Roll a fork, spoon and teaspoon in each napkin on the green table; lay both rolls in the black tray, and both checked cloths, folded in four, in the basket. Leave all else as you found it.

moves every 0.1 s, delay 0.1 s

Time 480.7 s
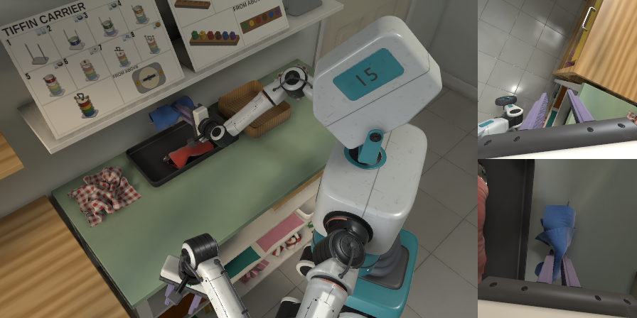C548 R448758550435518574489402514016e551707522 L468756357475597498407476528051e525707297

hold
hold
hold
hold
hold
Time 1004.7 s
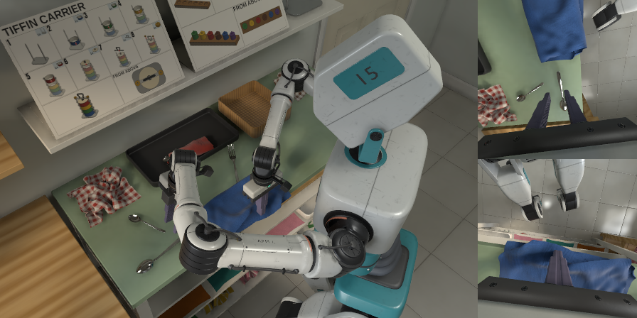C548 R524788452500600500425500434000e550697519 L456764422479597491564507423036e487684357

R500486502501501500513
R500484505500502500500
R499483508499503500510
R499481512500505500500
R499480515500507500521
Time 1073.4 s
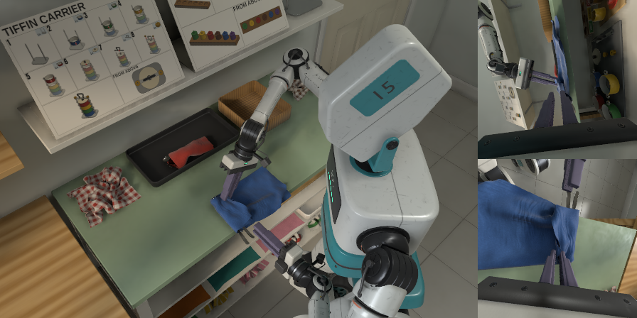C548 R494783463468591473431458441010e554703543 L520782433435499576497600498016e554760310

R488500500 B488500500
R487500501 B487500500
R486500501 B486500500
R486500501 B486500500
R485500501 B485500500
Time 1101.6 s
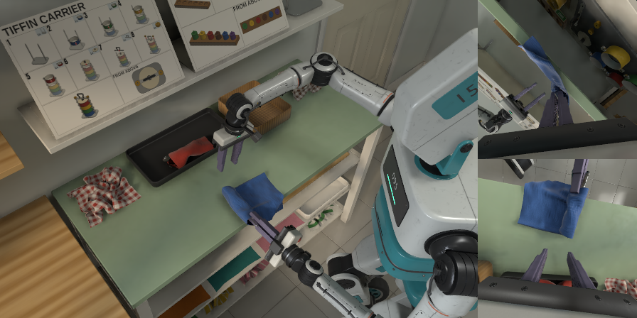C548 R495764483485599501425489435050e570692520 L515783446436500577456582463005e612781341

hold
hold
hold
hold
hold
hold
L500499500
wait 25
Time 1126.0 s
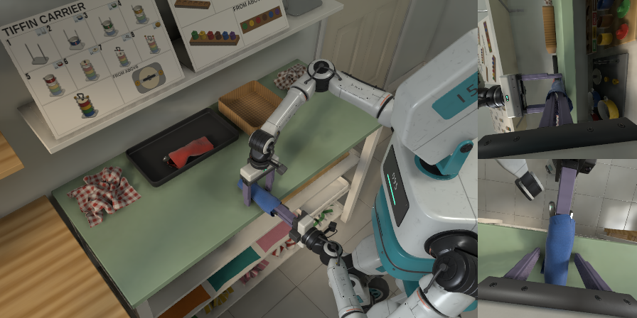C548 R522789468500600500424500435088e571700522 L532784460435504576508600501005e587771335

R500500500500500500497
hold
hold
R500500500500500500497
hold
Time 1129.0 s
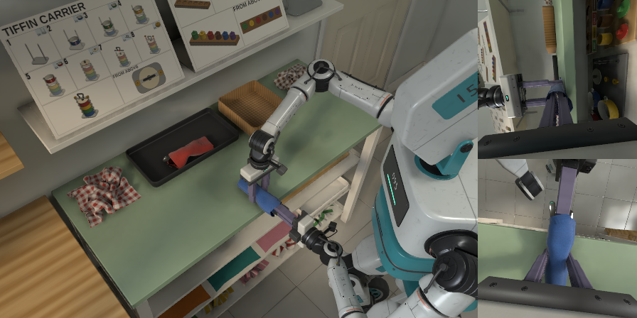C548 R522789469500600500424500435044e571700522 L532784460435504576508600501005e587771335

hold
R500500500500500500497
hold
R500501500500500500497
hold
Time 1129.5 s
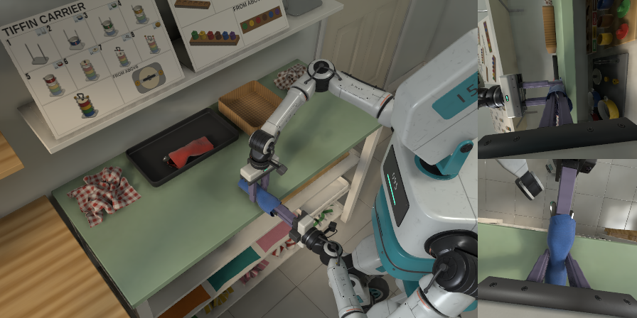C548 R522789469500600500424500435039e571700522 L532784460435504576508600501005e587771335

R500501500500499500497
hold
R501501500500500500497
hold
R501501501500500499497
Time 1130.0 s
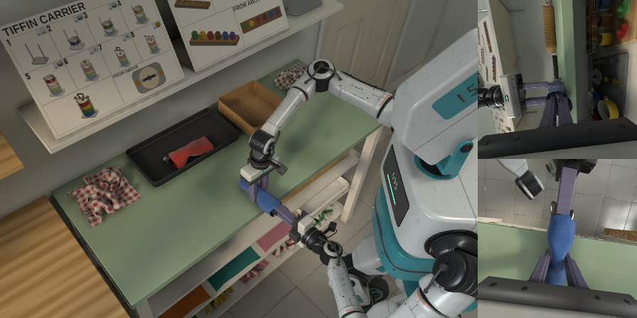C548 R522789468499600500424500435034e571700522 L532784460435504576508600501005e587771335

hold
R501501501500500500497
hold
hold
hold
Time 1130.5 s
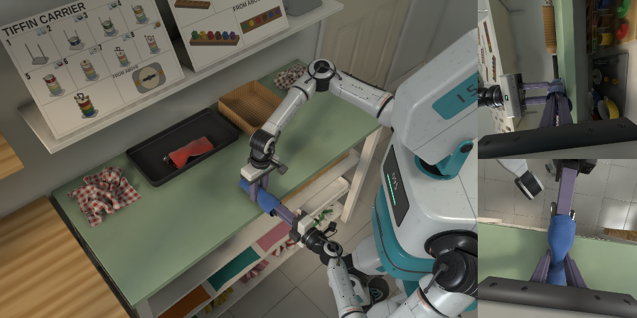C548 R522789468499600500424499435031e571700522 L532784460435504576508600501005e587771335

hold
hold
hold
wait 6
L500501500500500500510
L500501500500500500509
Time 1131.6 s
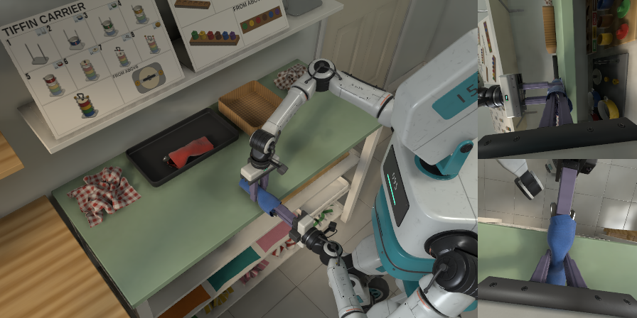C548 R522789468499600500424499435031e571700522 L532784460435504576508600501005e587771335

hold
hold
R501502501500500499497
hold
hold
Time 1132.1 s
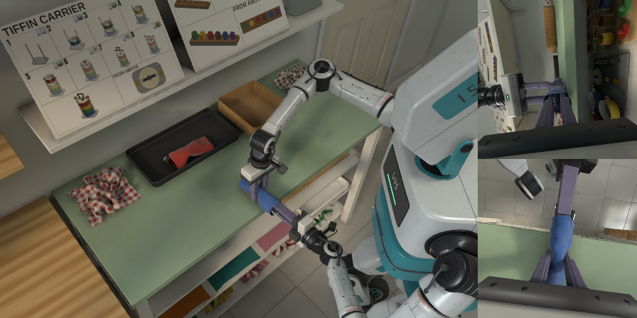C548 R522789469499600500424499435030e571700522 L532783460435503576507600502013e587771335

R501501500501500500497
hold
R501501500500500499497
hold
hold
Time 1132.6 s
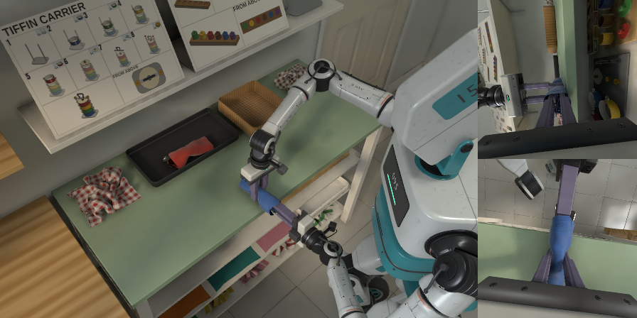C548 R522789469499600500424500435027e571700522 L532783460435503576507600502013e587771335

hold
hold
hold
hold
hold
L501503499e496498498
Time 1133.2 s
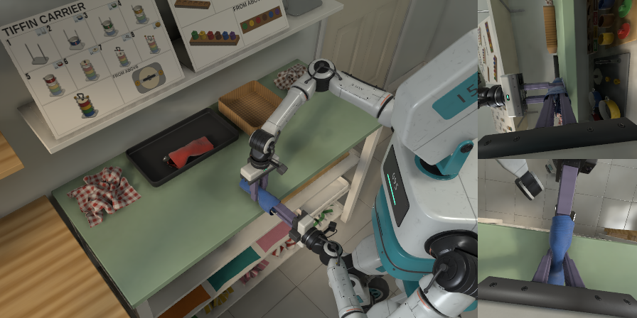C548 R522789469500600500424500435027e571700522 L532783460435503576507600502013e587771335

L502503497e494496497
L503503496e495495496
R501501500500500500497 L504503495e495495495
L505503495e495495494
R500501501 L506502495e495495494
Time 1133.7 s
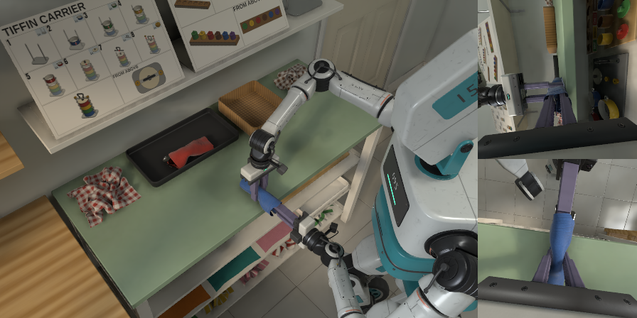C548 R523789468500600500424500435026e571700522 L533783458435503576508600502014e585769333

L505500495e496495494
L505501494e496495494
L506500493
R500502500500500500497 L508500492
L508500491
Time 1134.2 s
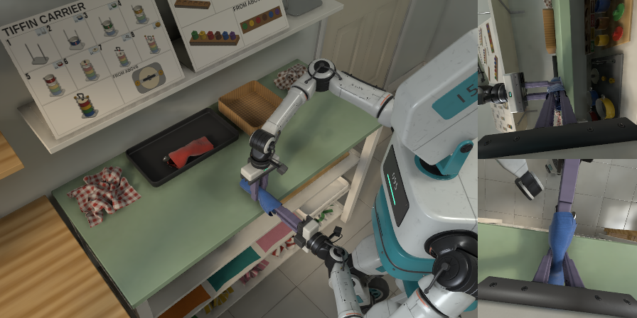C548 R522789469500600500424500435025e571700522 L536784455435504576508600502014e583767330

L508500490
L509501490
L509500489500500500503
L509500488
L509500487500500500504
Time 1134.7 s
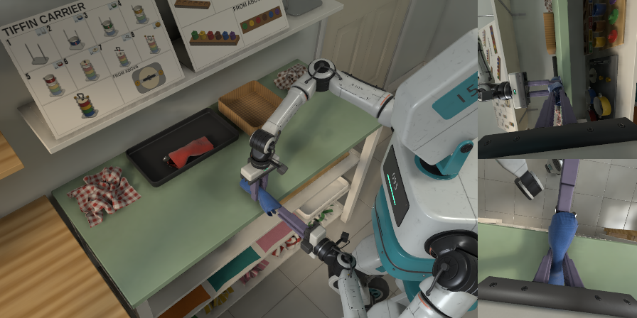C548 R522789469499600500424499435024e571700522 L540784449435504576508600501014e586767325

L508500489
L505499493
L502499496
hold
hold
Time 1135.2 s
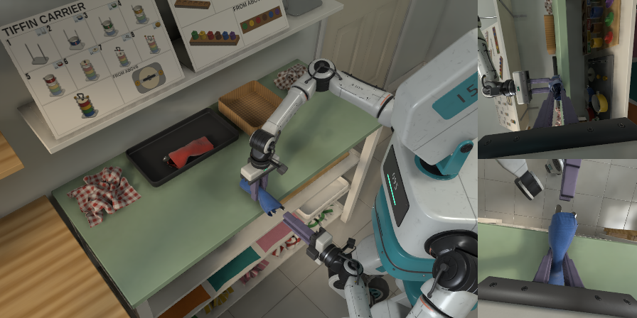C548 R522789469499600500424499435024e571700522 L544784444435504576508600501018e589766320

hold
R500500500500499499497
hold
R500498500
R500496500
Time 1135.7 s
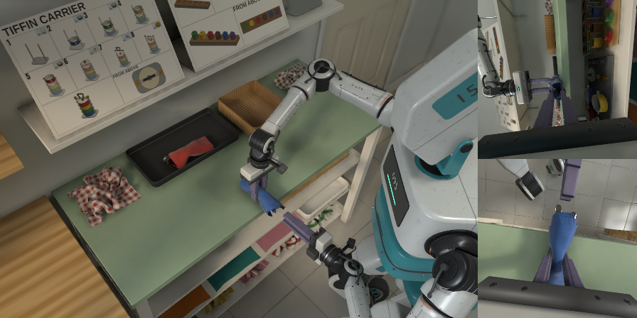C548 R522788469500600500424500435024e571700522 L544784444435504576508600501018e589766320

R500495500500500500497
R500495500500500500497
R500494500
R499492500500500501497
R499490500
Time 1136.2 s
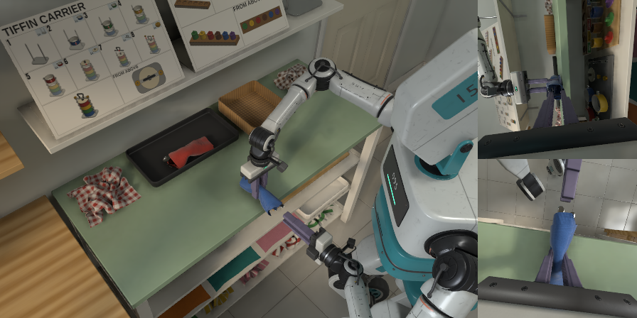C548 R523786469500600500424500435020e571699523 L544784444435504576508600501018e589766320

R499489501500500500497
R498488502
R498487503500500500497e501490499
R498486502e501490499
R498486502500500500497 L500500500
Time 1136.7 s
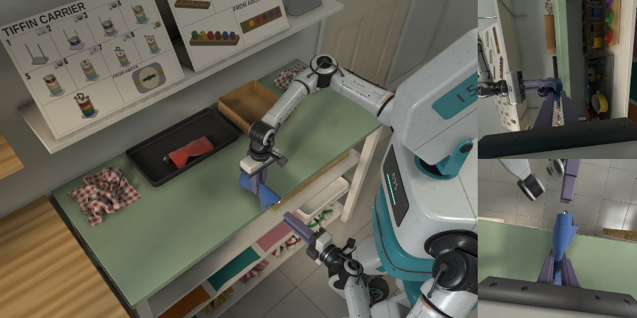C548 R522780470500600500424500435015e572695523 L544784444435504576508600501018e589766320

R497486503501501500500
R497487503501502500497
R497487503500504500500
R496486505500505500497
R496485505500506500500
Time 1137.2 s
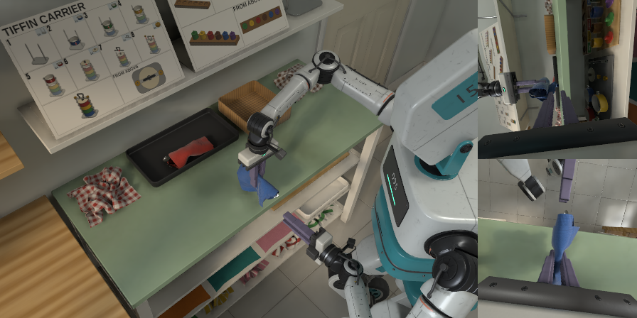C548 R520773471500600500422500437014e573692523 L544784444435504576508600501018e588766320

R496486505500507500500
R496487505500507500500
R496488504500506500500
R497491503500504500500
R498494502500503500500
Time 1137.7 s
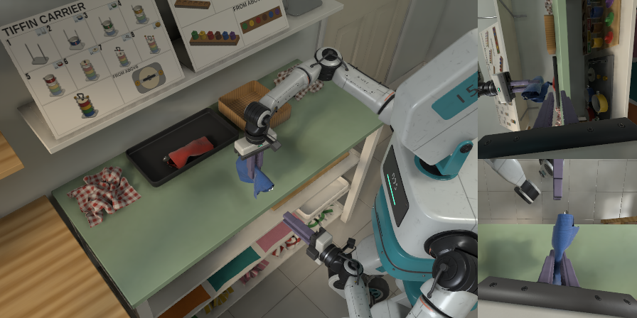C548 R518765474500600500415500447014e574690524 L544784444435504576508600501018e589766320

hold
hold
hold
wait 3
L500500501
L500498504501502500500
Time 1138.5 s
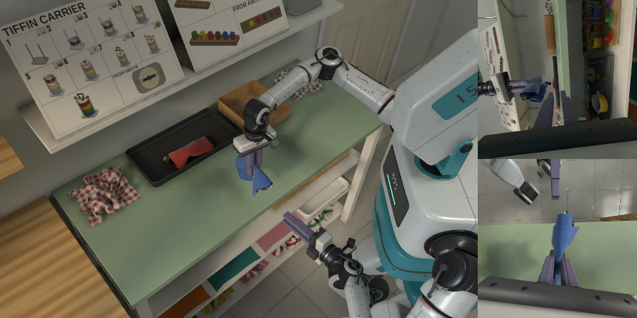C548 R518764474500600500414500449014e574689524 L544784444435504576508600501018e589766320

L501494508503505499500
L502491513504509498500e487491501
L503489517504512497500e481487502
L505488520504515495500e478485502
L508488521503517494500e477483502
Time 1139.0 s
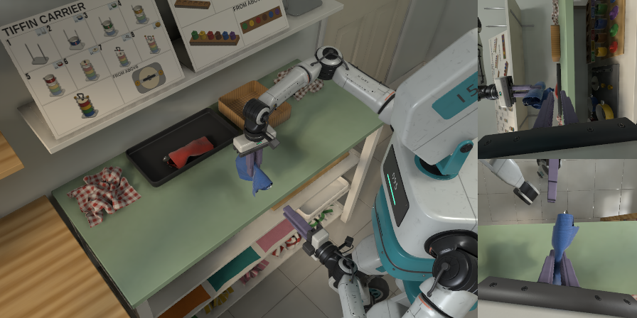C548 R518764474500600500414500449014e574689524 L544780450445502583511599505018e583763320

L509489521501519492500e474479503
L509493518498521490500e472474503
L509498513493521489500e472470503
L507503507489519487500e472466503
L504506500484517486500e472462504
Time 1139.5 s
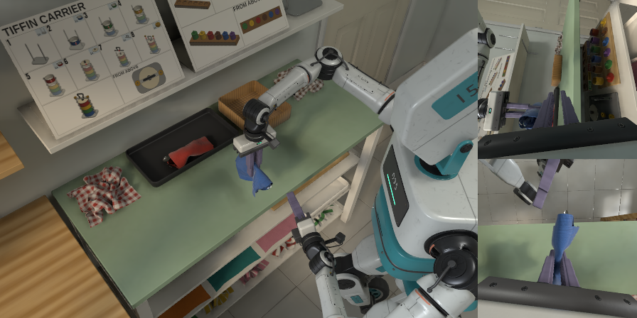C548 R518764474500600500414500449014e574689524 L549776460479510597528596496018e569750322

L497511491479513485500e475459503
L490513482475508485500e478457503
L484513473472503486500e480454504
L475511464470497488500e484453503
L468506456469492490500e488452503
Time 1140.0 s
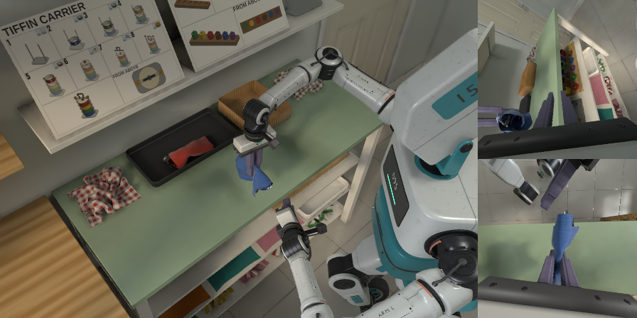C548 R518764474500600500414500449014e574689524 L546781453506550587548574454018e556728324

L463499451469486492500e491451504
L460492448471482495500e494454504
L460486446473479498500e498458504
L461480447476477500500e501462502
L465476450479477501500
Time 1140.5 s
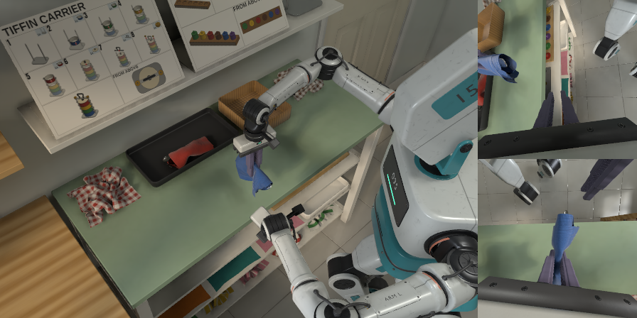C548 R518764474500600500414500449014e574689524 L525779426495588548572536440018e553703325

L470473455483479503500
L476474461486481504500
L482477468489484504500
L487482477492488503500
L492488485495492502500
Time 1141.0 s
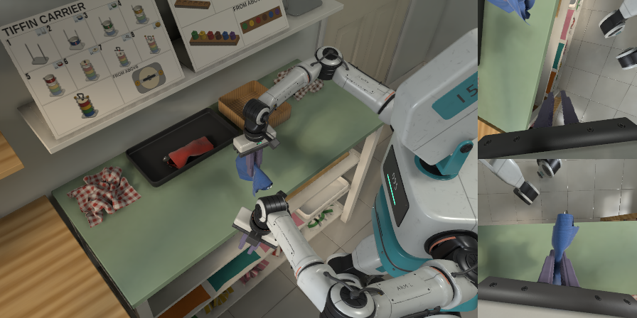C548 R518764474500600500414500449014e574689524 L510765403478596515589526463018e555687326

L497494493497496501500
hold
L500500500500500500500
hold
R500499500500500500497
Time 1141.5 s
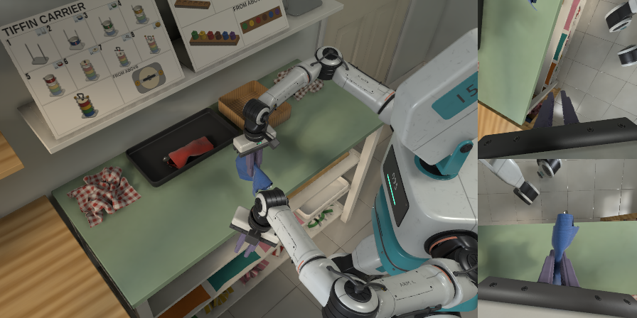C548 R518764474500600500414500449014e574689524 L507762399476597508591526469018e555684326

B502500503
B506500512
L500501500 B512500526
R499500499 L500501499 B518501539
R499500498 B523501550
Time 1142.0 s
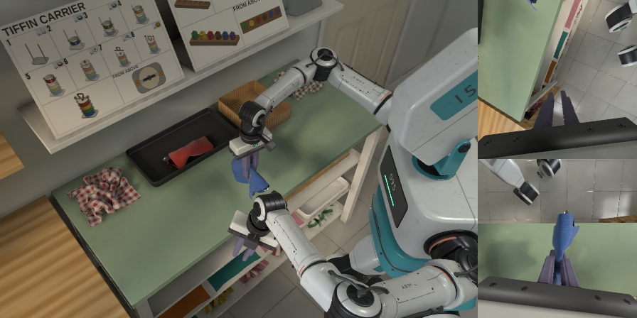C548 R513764470500600500416500446014e567689521 L506762394475597507592526472018e556684323

B528501560
L500500499 B531502567
B533502572
R500500499 B534503574
B534503573
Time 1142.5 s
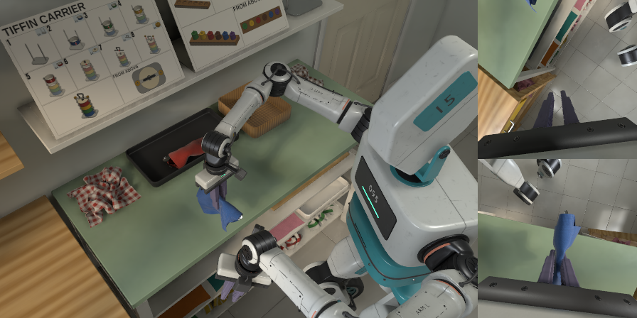C548 R487764437500600500431500428014e528689500 L498762362474597502596526494018e564684305

B532502570
B529501564
B526501556
B521501546
L500500500 B516501535
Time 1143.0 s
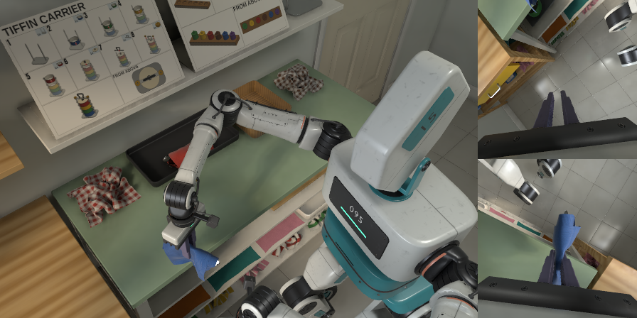C548 R469764396500600500451500413014e493689467 L499762326475597495595526519018e577684287

R500499501 B510501522
R500499502 L500500501 B505500509
L499500502 B506500501
B514500499
B526500500
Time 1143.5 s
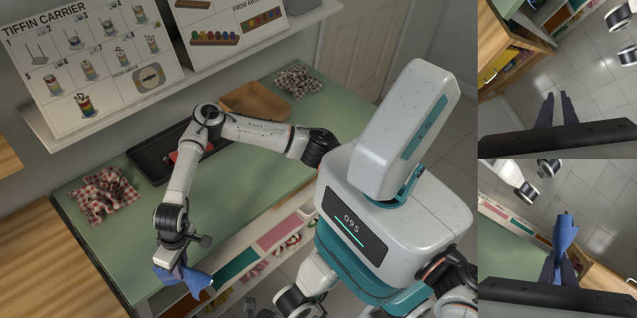C548 R466764383500600500458500409014e484689456 L500762316475597493593526526018e581684283

L499501498 B538500501
B547500501
R499500500 B554500501
B559500501
B563500500
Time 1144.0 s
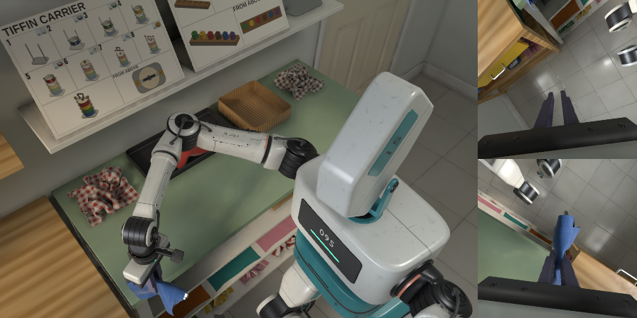C548 R447764372500600500458500409014e466689445 L482762304475597493593526526018e563684272

B566500500
B566500501
B564500501
B559500501
B554500501
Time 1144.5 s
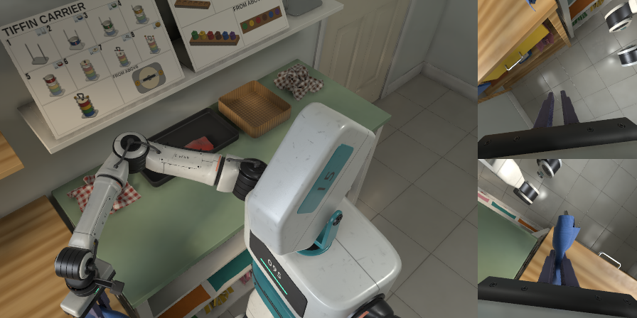C548 R417764353500600500458500409014e435689425 L451762285475597493593526526018e532684253

B547500500
B539500500
B529500500
B518500501
B508500500
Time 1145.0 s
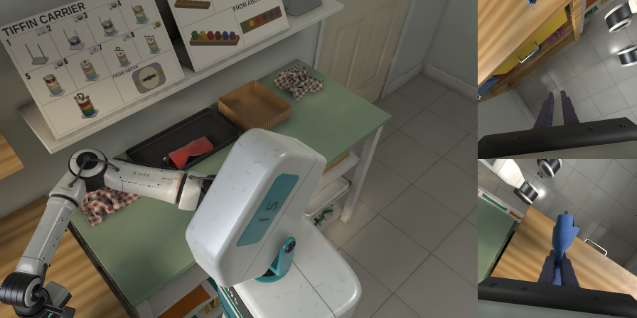C548 R396764340500600500459500409014e414689412 L431762272475597493593526527018e512684240

B501500491
B499500474
B500500457
R499500502 L499500502 B500500447
B500500446
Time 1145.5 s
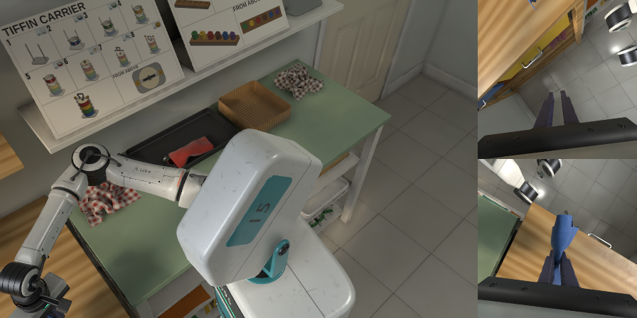C548 R394764348500600500452500412014e417689420 L424762279475597495595526520018e502684241

B500500454
L500500499 B501500469
B501500487
R500499498 L501500498
R501499498501500500497 B500500501
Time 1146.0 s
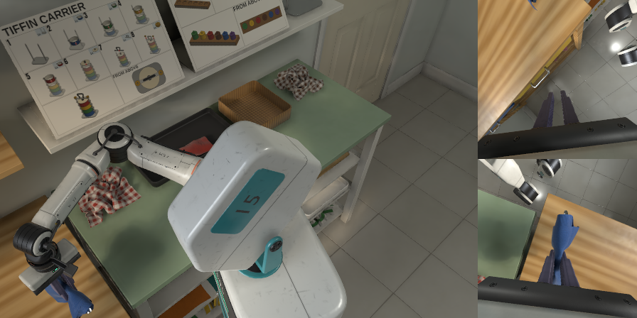C548 R393764369500600500440500420014e427689436 L413762295474597498596526506018e485684246

B500500498
B500500496
B500500495
B500500494
B500500493
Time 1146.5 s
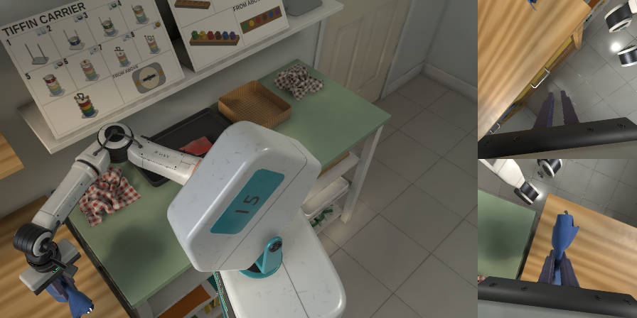C548 R394764369500600500439501420013e427689436 L413762296474597499596526505018e484684246

B500500493
B500500492
B500500490
B500500489
B500500489
